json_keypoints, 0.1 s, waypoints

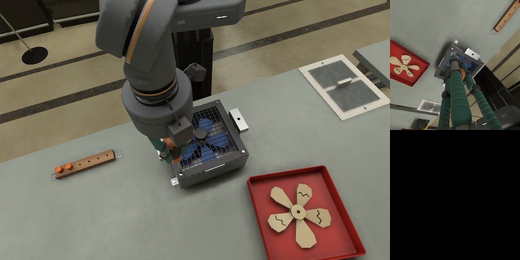R 594 -95 252, 0 0 -100, -10 -100 0, 31. Base. Camera 807 -63 687, -50 4 -86, 15 99 -4
{"arm": {"points": [593.6, -95.2, 372.4, 596.5, -69.9, 252.4, 591.6, -120.4, 252.4]}, "base": [0.0, 0.0, 0.000]}

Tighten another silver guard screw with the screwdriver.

{"arm": {"points": [594.0, -94.8, 368.4, 594.4, -74.5, 248.3, 593.7, -115.9, 248.4]}, "base": [0.0, 0.3, 0.000]}
